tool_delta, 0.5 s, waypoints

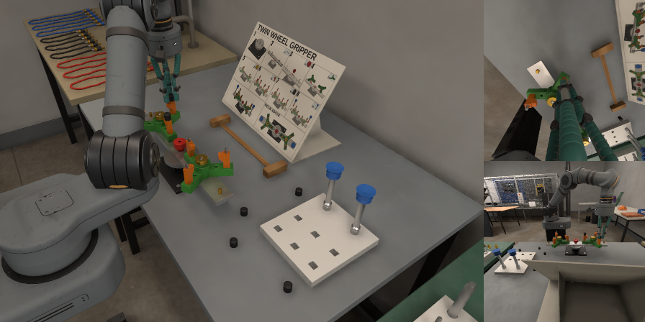R -208 519 952, 0 100 1, 66 -1 75, 17. Base. Camera 1523, 0 63 78, 100 0 0

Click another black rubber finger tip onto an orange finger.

R501499500501499500511 B500500500
